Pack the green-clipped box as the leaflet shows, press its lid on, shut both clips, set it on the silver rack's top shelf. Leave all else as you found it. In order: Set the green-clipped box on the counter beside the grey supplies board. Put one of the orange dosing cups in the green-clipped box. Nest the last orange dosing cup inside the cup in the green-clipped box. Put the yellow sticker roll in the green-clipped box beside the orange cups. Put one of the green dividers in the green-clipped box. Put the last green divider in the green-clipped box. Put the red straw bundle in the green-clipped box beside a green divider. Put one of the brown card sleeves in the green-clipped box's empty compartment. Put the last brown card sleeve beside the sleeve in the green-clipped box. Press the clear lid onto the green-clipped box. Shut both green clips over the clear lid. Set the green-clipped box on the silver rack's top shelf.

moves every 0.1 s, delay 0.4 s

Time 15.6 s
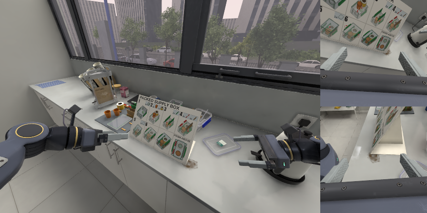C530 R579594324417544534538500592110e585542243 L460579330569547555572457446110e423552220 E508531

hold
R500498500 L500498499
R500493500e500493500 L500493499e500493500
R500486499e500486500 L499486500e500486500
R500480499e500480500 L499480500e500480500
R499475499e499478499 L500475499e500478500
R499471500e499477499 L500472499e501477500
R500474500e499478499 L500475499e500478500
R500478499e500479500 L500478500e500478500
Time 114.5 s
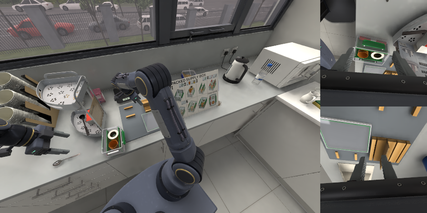C549 R467639384535592518446504584031e496549321 L389627303537591520452500588080e408541233 E465549

hold
R501499500500500500500
hold
R501500499
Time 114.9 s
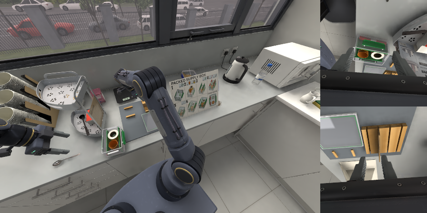C549 R470638393539590516461500592031e492555326 L389627303537591520452500588080e408541232 E465549

R501502500500500500492
R502511504
R503523509500500501500
R504534510
R503539509
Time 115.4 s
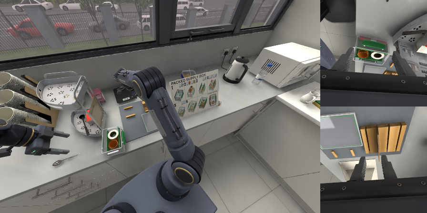C549 R470638393540590516462500592031e492555326 L389627303537591520452500588080e408541232 E465549

R502535505
R501527501
R501514499
R501505499
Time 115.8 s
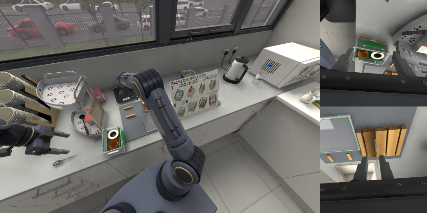C549 R471647396539591516462500592023e490559329 L389627303537591520452500588080e408541233 E465549

hold
hold
R501499499500500500476
hold
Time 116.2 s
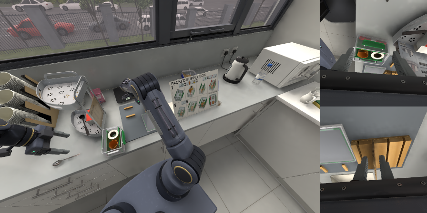C549 R471658397539591516462500592023e487565332 L389627303537591520452500588080e408541232 E465549

hold
hold
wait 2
R500497499
R500488499
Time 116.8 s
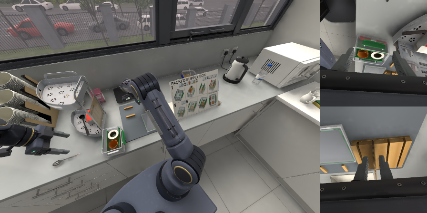C549 R471658397539591516462500592014e487565332 L389627303537591520452500588080e408541232 E465549

R501476499
R501465499
R500458497500498500500
R495458486498492501500
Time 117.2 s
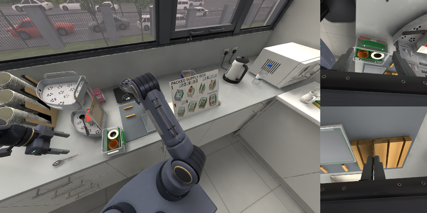C549 R471658397539591516462500592002e487565332 L389627303537591520452500588080e408541232 E465549

R490463473496485502500
R485475460494479502500
R482487452493474503500
R480495448493472503500
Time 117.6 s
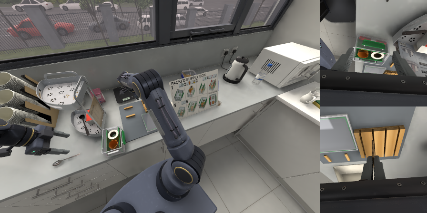C549 R470643396538591517460500591002e490559329 L389627303537591520452500588080e408541232 E465549

R481496448493472503500e521482484
R481496448492472503500
R481496449492472504500
R480496447492472504500
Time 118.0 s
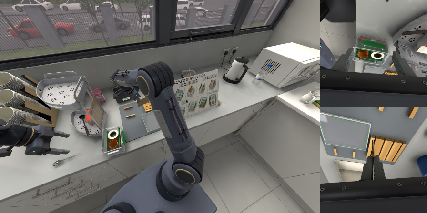C549 R464635380529594520433505574002e497548320 L389627303537591520452500588080e408541233 E465549

R481496448493472503500
R480496447493472503500
R481495447492472503500
R482495448492473503500
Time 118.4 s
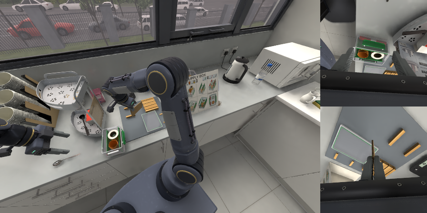C549 R456633359516597520409507540002e506541313 L389627303537591520452500588080e408541233 E465549

R483496451493474503500
R486497460494479503500
R490497469495484502500
R493498479497489502500
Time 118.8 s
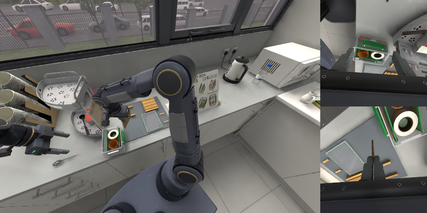C549 R446631334504599513400505495002e511537309 L389627303537591520452500588080e408541233 E465549

R496499486498493501500
R499499493
hold
R501499499500500500500
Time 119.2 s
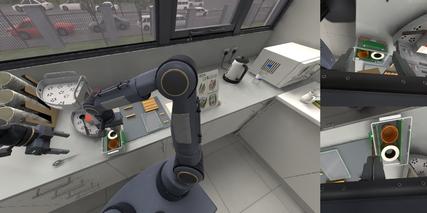C549 R442630322499600507404501472002e512537308 L389627303537591520452500588080e408541233 E465549

hold
R501500500
R501504500 L501498500499497499500
R501508500500499500500 L501497500499494499500
R502510500 L501496500498491498500
R502511500 L501495499497488497500
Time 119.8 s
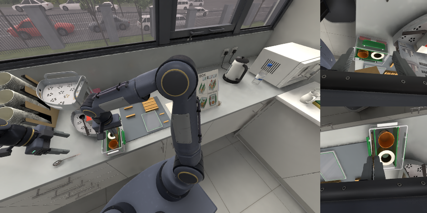C549 R441630319498600505405500468002e512537308 L389627303537591520452500588080e408541233 E465549

R501511500 L501494500496485496500
R501510499 L502493500496484496500
R500507499 L502492500496483496500
R499504499 L501492500496483496500
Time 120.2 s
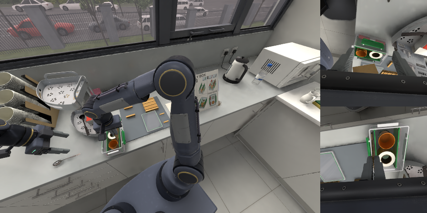C549 R441633319498600505406500467002e510537308 L389627303537590521446503584080e409540232 E465549

R499502499 L501493500496483496500
R500503499 L501494500496483495500
R501506499 L501493500496484496500
R501509499 L501493500496485496500
